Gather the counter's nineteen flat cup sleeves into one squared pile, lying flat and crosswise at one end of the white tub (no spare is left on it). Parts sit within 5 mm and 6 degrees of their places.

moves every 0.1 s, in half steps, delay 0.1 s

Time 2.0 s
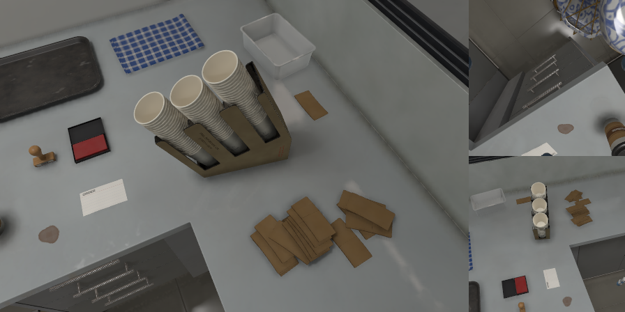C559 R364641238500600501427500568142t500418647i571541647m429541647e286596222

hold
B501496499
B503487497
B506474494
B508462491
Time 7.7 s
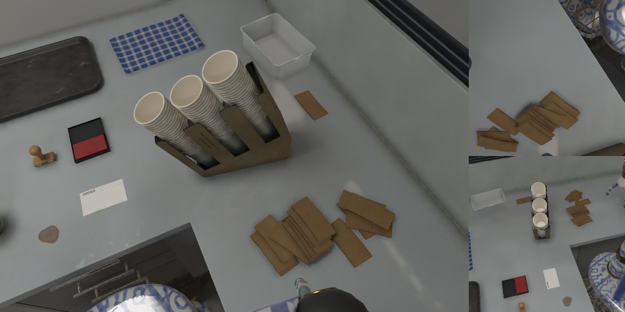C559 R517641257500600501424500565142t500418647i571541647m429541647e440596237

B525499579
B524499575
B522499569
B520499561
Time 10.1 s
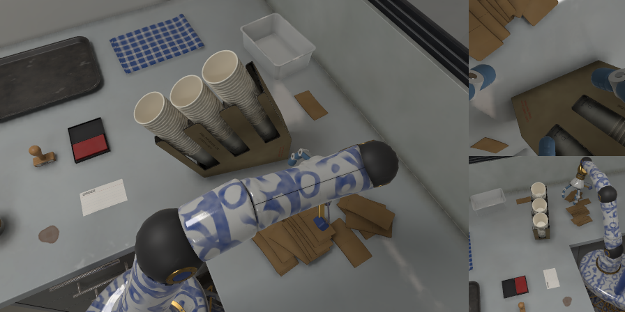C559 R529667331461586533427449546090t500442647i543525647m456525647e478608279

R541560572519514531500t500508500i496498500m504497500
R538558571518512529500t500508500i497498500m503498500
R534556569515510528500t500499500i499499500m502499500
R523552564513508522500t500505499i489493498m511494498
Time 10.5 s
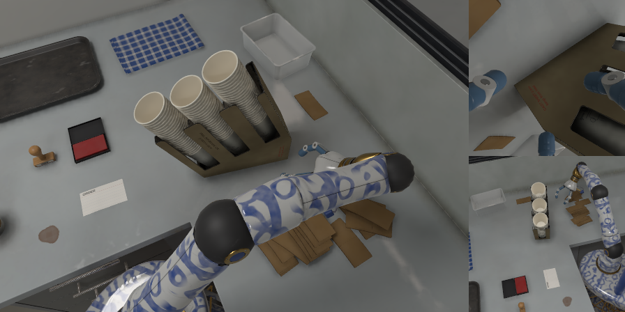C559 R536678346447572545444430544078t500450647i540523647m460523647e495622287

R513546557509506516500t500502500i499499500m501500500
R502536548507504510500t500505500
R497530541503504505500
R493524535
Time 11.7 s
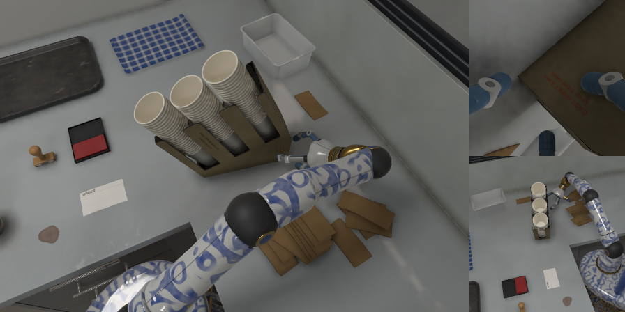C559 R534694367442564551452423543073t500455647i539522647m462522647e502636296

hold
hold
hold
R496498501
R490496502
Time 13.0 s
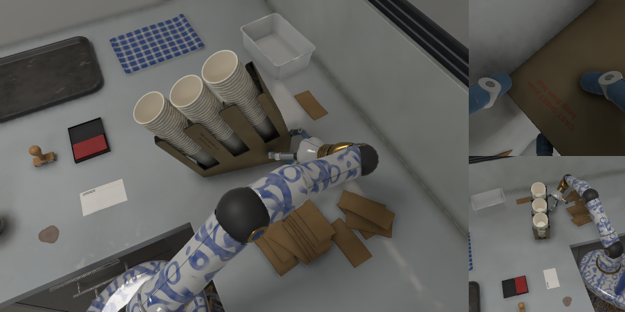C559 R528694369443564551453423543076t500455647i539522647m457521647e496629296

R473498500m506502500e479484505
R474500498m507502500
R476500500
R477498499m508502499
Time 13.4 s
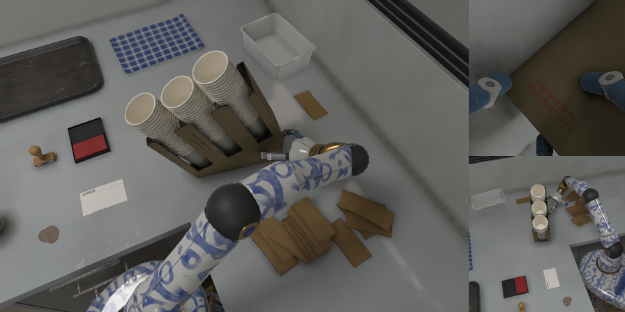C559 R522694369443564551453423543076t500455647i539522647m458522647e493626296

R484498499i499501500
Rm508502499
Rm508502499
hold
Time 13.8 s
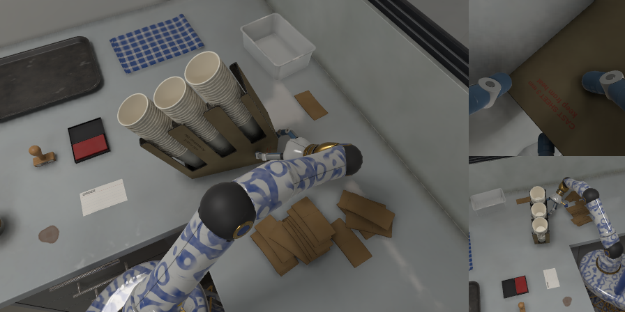C559 R520694369443564551453423543075t500455647i540522647m460523646e491625296

R496500501i498501499
R487500499
R474500498502498499500m508501500
R460500499i498501500
R450498498m509501500
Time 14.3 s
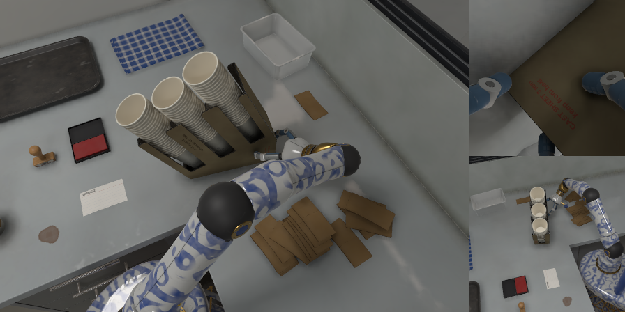C559 R517694369443564551452423543075t500455647i539522646m460523646e489622295

R446498499
R447498498m509501499
R446500496i498501501
R444500497
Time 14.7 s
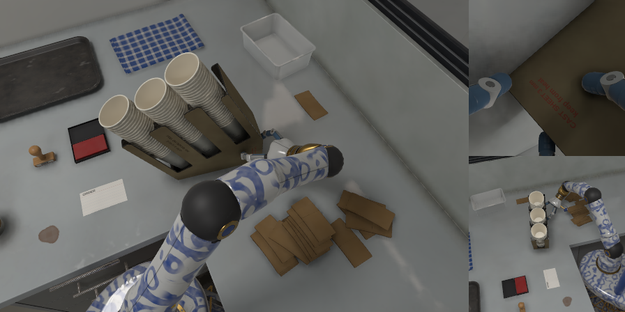C559 R507694368443564551452423543074t500455647i539522646m461523647e483617293

R444500497
R446498499
R446498496
R444500497i498502500m508501499
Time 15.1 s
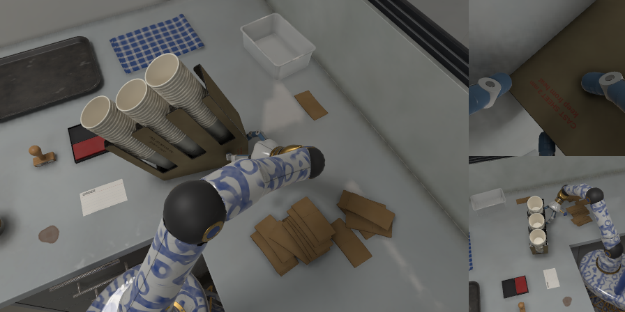C559 R497694368443564552452423543074t500455647i539522647m461522647e477612291

R444500497
R444500497
R444498497
R446498499m509501499
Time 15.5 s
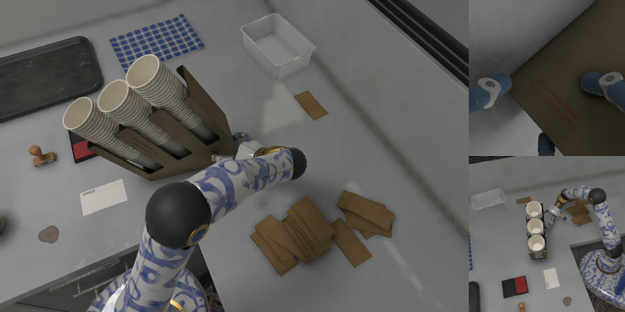C559 R487694367443564552452423543074t500455647i538523647m460522647e472608288

R454500498
R464500498m509501499
R480500499i499501499m509501499
R490500500
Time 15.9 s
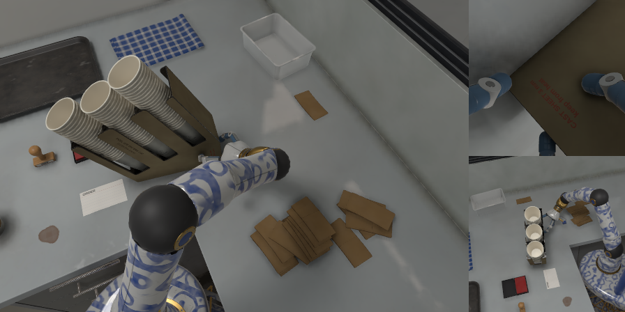C559 R479694367443564551452423543073t500455647i538523647m462523646e469607286

hold
Rm506500500
R500498500
R514496495m505500500
R532490490i500500501
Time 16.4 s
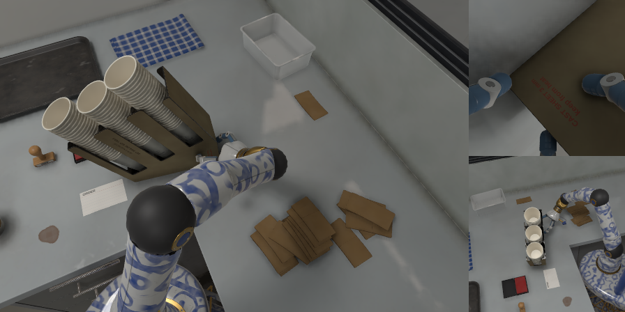C559 R478694367443564551452423543072t500455647i538523646m464523647e469607286

R558478486m500500499
R577468485i501499500m495500500
R595460485m494500500
R602458489497504500500e534520513
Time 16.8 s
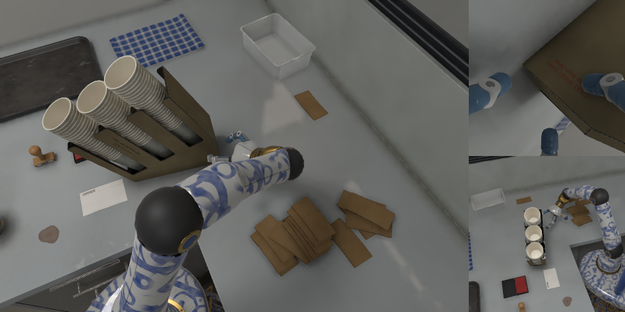C559 R491688364443564551452423543072t500455647i538523647m465523646e474609286

R604464512491518494500
R598476539483532490500
R588490566481548487500
R578500582480560485500
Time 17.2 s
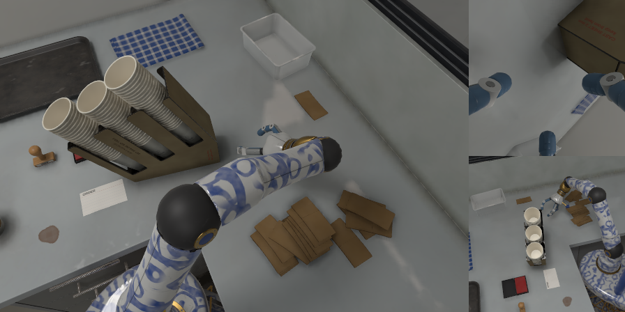C559 R513682368454571553456430556074t500455647i539523646m462523646e478613291

R573504593484568484500
R571508594490572482500
R571508594497572482500
R570506595503572483500
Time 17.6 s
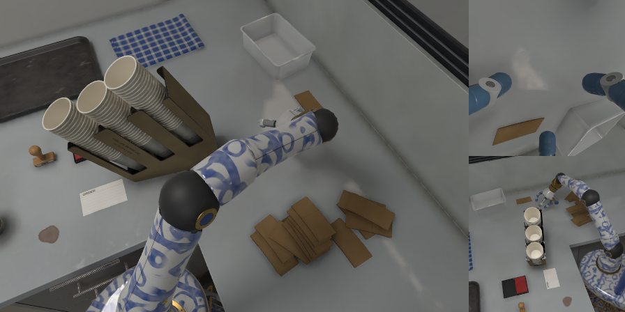C559 R529684387487580558482441578074t500455647i539523646m462523646e475617301

R571508594510572483500
R570510593516570484500e468548569
R568508589523566484500e469558571
R563508586527560486500
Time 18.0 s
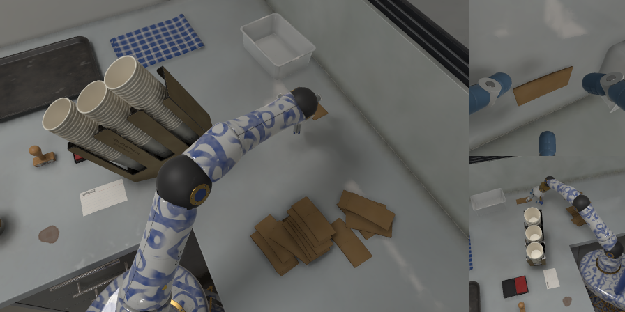C559 R545686405524576560515436575074t500455647i539523646m462523646e471628314

R549504566525548487500
R533504547520532491500
R516500526513516494500
hold
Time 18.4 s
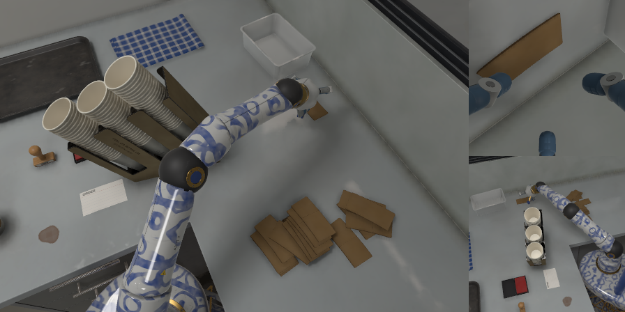C559 R555687418546566560530425559074t500455647i539523646m462523646e469638323

hold
hold
Rt500501500
Rt500507503i496498503m504497503
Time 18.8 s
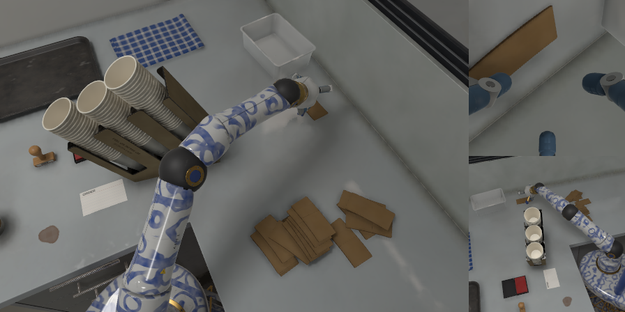C559 R555686418547564560530424558074t500455647i539523646m462523646e468638323

R500500500t500531504i488495507m505496507
Rt500552498i481493508m517489508
Rt500563483i477490505m519488506
Rt500545481i485494502m518489502
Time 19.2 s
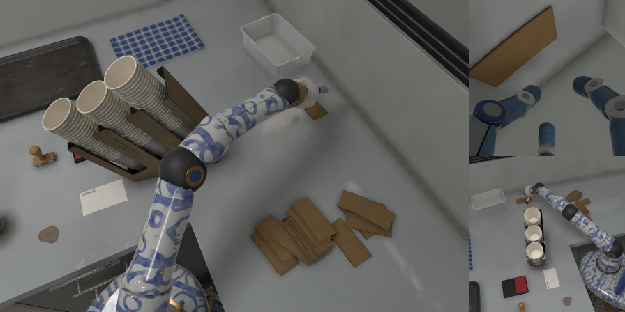C559 R555687418547564560530424557028t500507646i523517655m473515655e468638323

Rm511494500
Rt500509494i495498500m505497500
Rt500504497m503498500
R501502502t500504497
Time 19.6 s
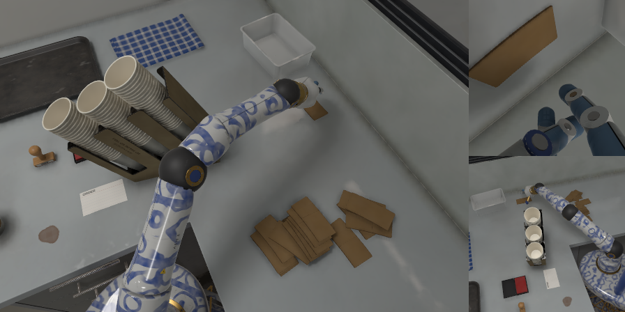C559 R555687418547564560530424558031t500531632i514513656m483509656e468638323

R508514511502500499500
R518528522503500498500
R527544532505500497500
R531552537507500495500
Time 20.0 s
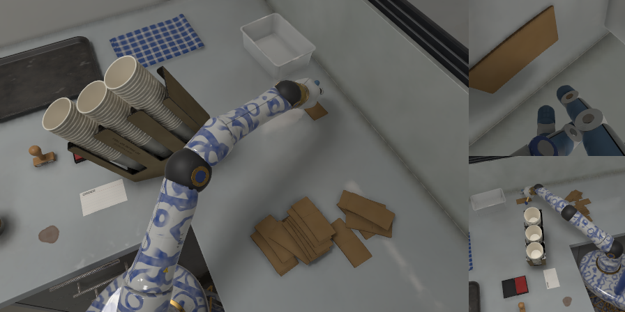C559 R558692422548563561529423556030t500534630i513513656m485508656e472644325

R531554537507500495500
R525550532507500495500
R514540520
R506528508503500498500
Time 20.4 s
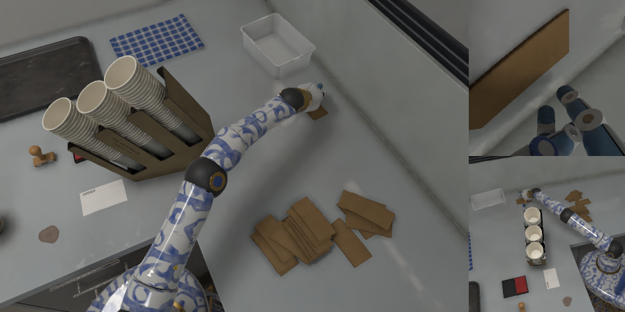C559 R563702428550560563527420554030t500534630i513513656m485508656e479658328

R501520502
R501518502
R501510502
R500502500
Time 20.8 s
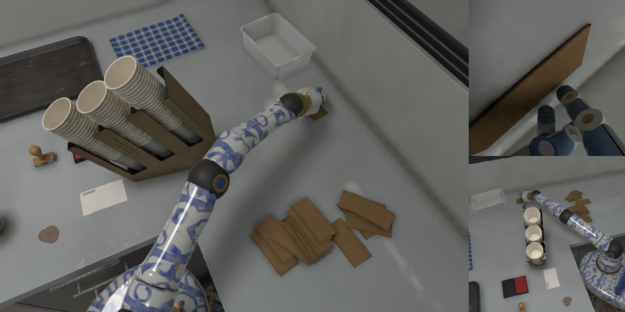C559 R564706429550559563527420553030t500534630i513513656m485508656e479659328

hold
hold
R500502500
R500506500
hold
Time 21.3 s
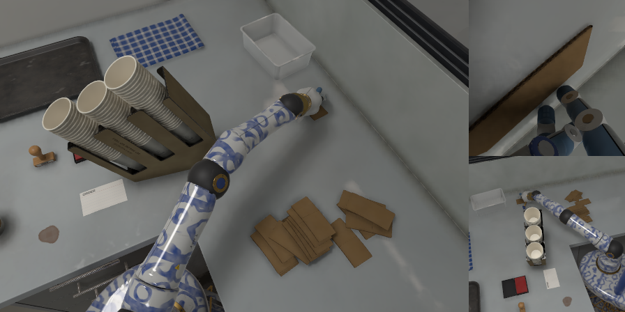C559 R564706429550559563527420553030t500534630i513513656m485508656e479659328

Rm498501500
hold
hold
R500504500i500499500m500499500
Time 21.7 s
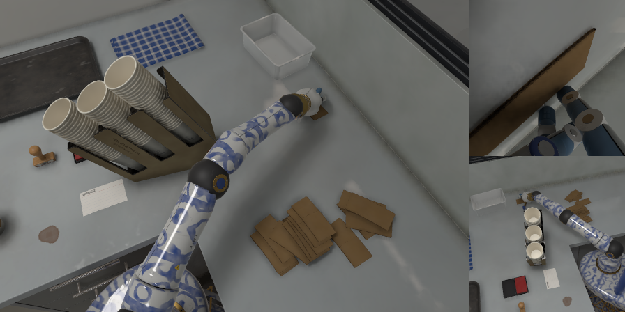C559 R564707429550559564527420553031t500534630i513513656m484509656e479659328

R500506500m501498500
hold
Ri501498500m501497499
Rm500498499
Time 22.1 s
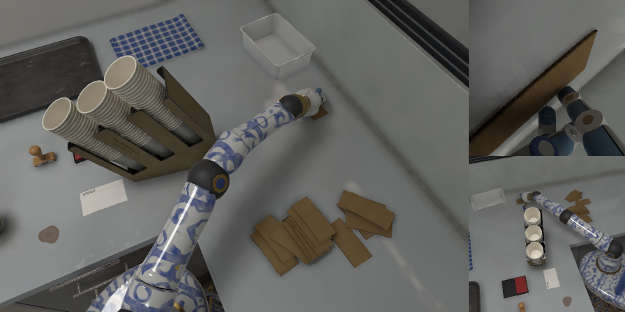C559 R563707429550558564527419553032t500534630i513514656m484510656e479659328

Rm500497499
R499504498498500501500i501497499m501496499
R493502490497500502500
R486500480493500505500i501496499
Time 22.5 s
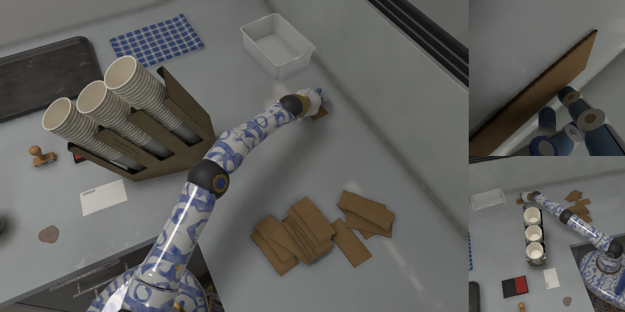C559 R563707428550559563527420553032t500534630i513515655m484510655e478658328

R474498467490500507500i500495499m502495499
R466498455487498509500i500495499m502495499
R461498444485492513500i498494499m502495499
R460498440483486514500m503495499e486434473
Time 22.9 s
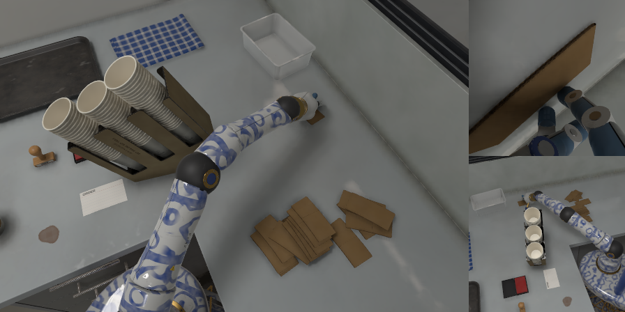C559 R557706420545566560530425560031t500534630i512513654m484509655e473645325

R463498438482480513500i499494500m503494499
R463498438481478511500i501495500
R467500435479478512500i500494500m502495499
R471500435479480512500m501495499
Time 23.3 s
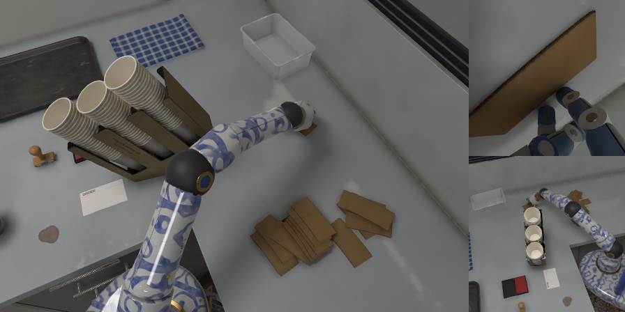C559 R549705407532576557525435572029t500534630i512513655m486508655e472633318

R471500435481486511500i501494500
R471500435481494511500i502495500m500495499
R470500433478498511500
R473500434478500511500i502495500
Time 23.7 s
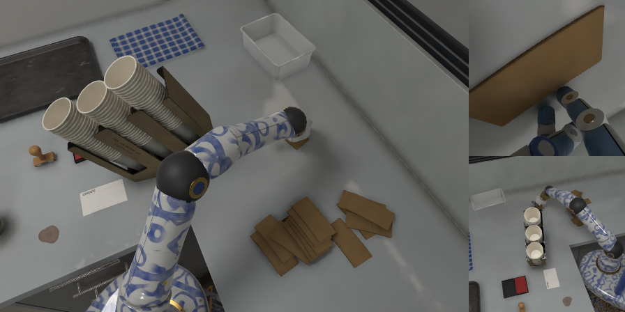C559 R542704393523584549524446581030t500534630i512513655m485508655e470625312

R473502438480500509500
R477502443482500510500e480482492
R481502455486500508500i501494500e482488495
R487504468489500505500
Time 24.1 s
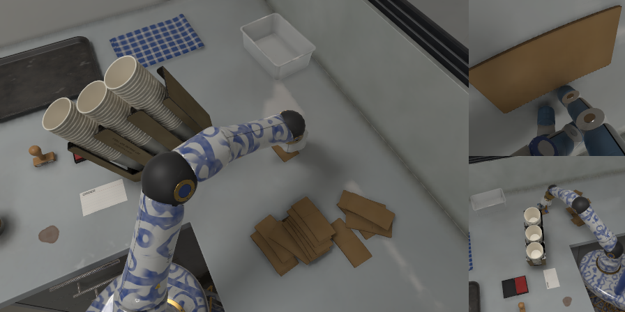C559 R537704382518590540526456586030t500534630i513513656m485508655e466620309

R493504483m500496500
R500504493494502502500i502495500
Ri503495500
Rm499497500
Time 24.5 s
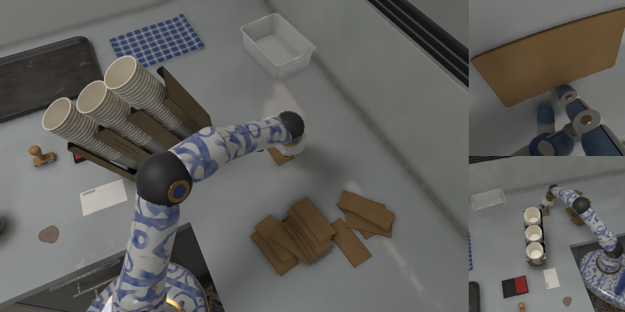C559 R536704379518591538527459587030t500534630i514513656m485507656e465619309

R501506502i503496500m501496499
R496504512497504502500i502495500m502495499
R492504523494510502500i501495500m503496498
R489502532494514502500i501496500m503498499
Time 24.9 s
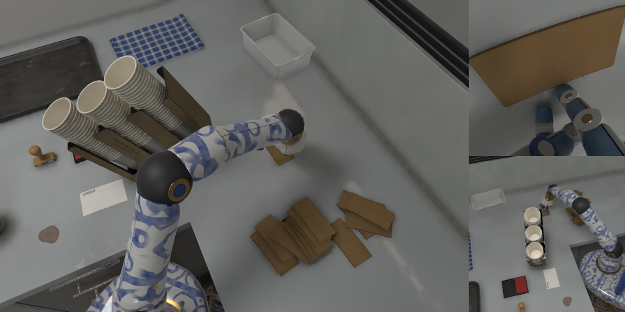C559 R535703381518592536530460587027t500534630i511509655m484504655e464621310

R486504532494514502500i501498500m503500499
R480504517i502500500m500502500
R470504499497504502500i503501500m499502500
R461502483495500503500i505501501m499503500
